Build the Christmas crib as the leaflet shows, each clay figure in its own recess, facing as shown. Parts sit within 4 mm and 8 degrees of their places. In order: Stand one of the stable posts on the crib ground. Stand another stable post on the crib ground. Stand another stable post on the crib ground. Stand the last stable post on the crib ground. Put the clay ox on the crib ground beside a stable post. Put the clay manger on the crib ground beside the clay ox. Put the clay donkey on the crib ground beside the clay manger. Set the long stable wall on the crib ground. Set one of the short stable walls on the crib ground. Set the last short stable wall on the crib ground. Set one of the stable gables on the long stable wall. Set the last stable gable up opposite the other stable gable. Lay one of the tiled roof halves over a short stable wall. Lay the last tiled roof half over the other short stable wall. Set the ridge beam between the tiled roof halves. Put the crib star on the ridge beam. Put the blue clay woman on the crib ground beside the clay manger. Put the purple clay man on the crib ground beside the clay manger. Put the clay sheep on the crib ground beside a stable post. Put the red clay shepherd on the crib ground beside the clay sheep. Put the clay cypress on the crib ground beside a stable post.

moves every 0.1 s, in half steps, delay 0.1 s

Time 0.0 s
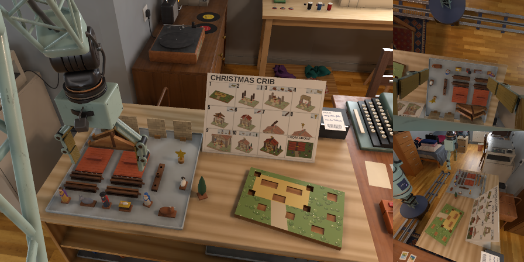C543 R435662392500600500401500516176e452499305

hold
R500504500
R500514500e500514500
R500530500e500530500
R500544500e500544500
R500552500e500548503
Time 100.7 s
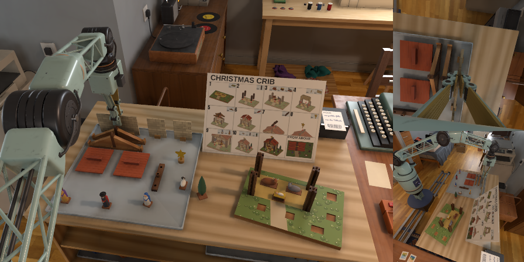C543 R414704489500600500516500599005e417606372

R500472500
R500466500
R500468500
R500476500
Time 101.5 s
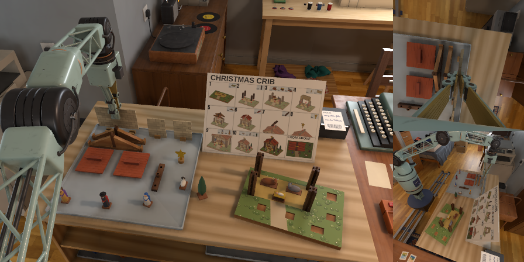C543 R414697489500600500516500599005e417604372

R502480499
R503458498
R508432494
R516422491
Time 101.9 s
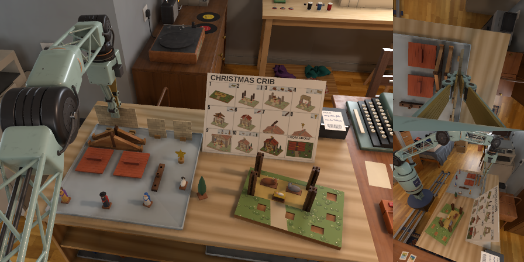C543 R415691489500600500516500599005e418601371

R528420485
R543424477
R559432468497502500500
R573444461497504500500
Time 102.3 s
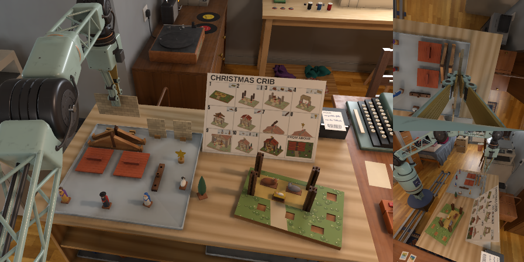C543 R420677486500600500516499599005e420595368

R586454456499504498500
R593464451498504497500
R597474451498504497500
R599482450498506497500
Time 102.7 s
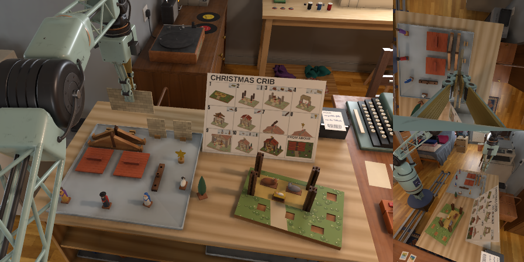C543 R439666476501600500519500598005e432577358

R601486448498506497500
R602486450498504497500
R603488452497504495500
R601490453497504495500
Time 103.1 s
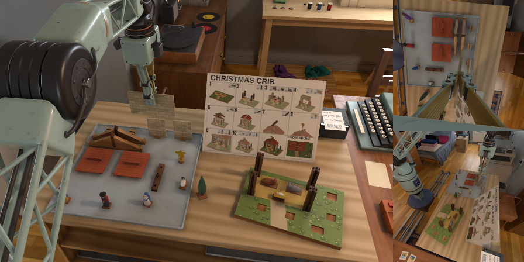C543 R457664467502600499522500598005e439569352

R601490453498504494500
R604490453499504496500
R604490453499506496500
R604494456
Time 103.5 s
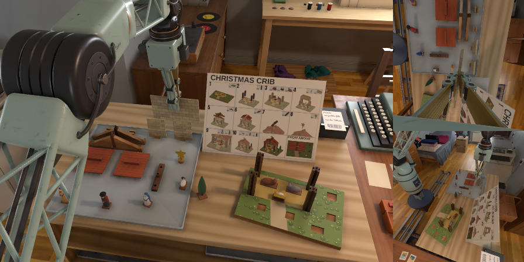C543 R481662457504600499525500597005e452561343

R604496456497504495500
R604496456497504495500
R604498456498506497500
R604500456499506496500
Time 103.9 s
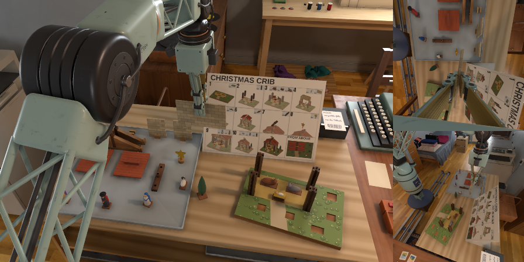C543 R500661449506600497528501596005e460560340

R605502458499504496500
R604502456499504496500
R606504457499504496500
R605506455498504494500
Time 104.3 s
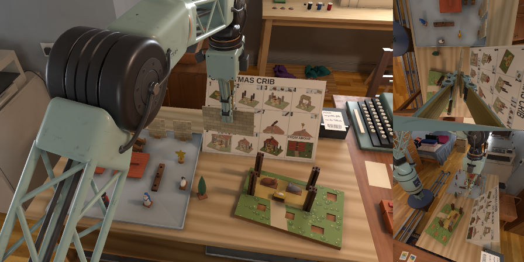C543 R522661440507600497531501595005e470559335

R604508456498504494500
R604510456499504496500
R602512457499504496500
R600514458499504496500
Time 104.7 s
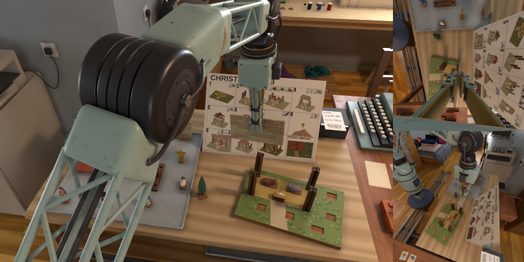C543 R546663430509600496534500594005e484561330

R589516464
R577518467
R554520476
R536520485
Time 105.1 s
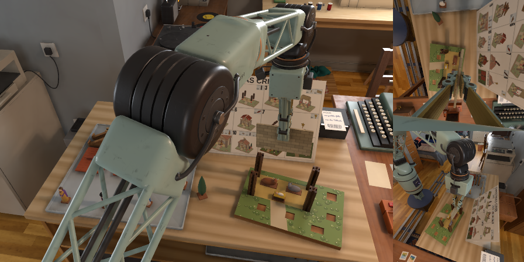C543 R562666423510599496536500593005e491564328

R517520493
R508522497
R502516499
hold
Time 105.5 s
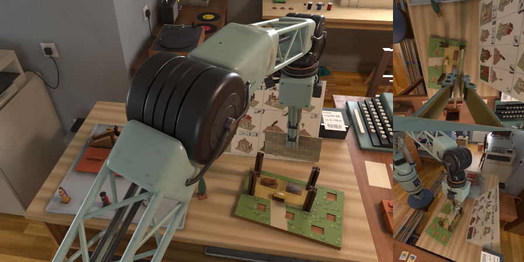C543 R567671421511599496536500593005e494565328

hold
hold
hold
R498504501
R498510501499502498500
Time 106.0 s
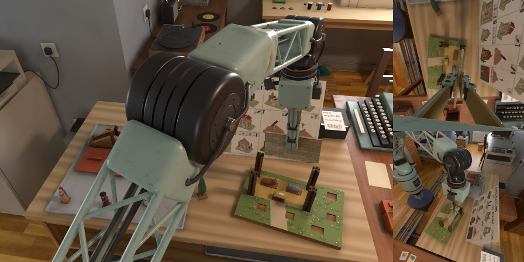C543 R567671421511599496536500593005e493565328

R498518501
R497520502
R494516502
R492508503
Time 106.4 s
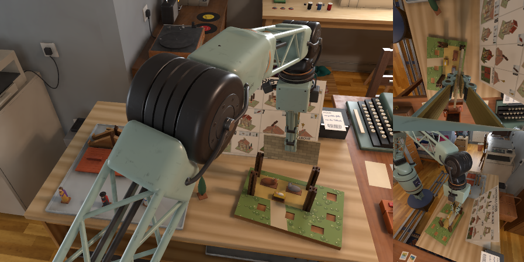C543 R566675421512599495536500593005e493566329

R495502503501500502500
R499500506502500503500
R503502505503500505500
R503504505502500506500
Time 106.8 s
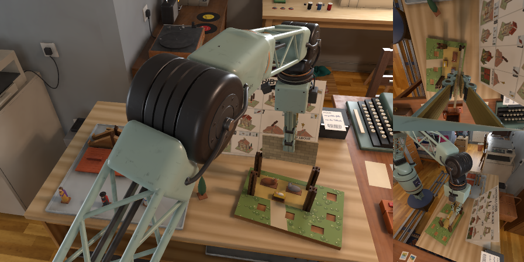C543 R566675422510599496536500593005e493566329

R501504504502500506500
R495504503502500506500
R494502502
R496502501502500503500
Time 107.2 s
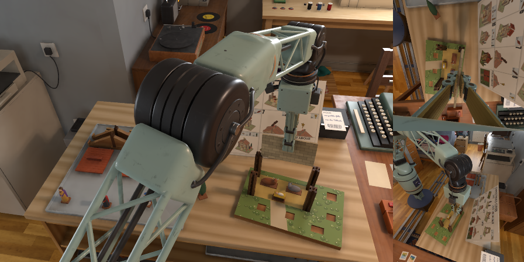C543 R566676423506600497536500593005e495569330

R500504500503500508500
R506506498505500511500
R510508497
R509504496
